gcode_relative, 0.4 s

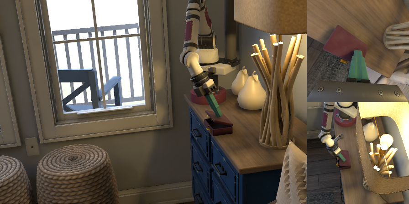R 321 226 76, -15 41 -90, 28 89 36, 0. Camera 1638 929 651, -75 -58 -33, -59 80 -7

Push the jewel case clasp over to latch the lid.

G91 G1 X2.7 Y-2.0 Z-15.1
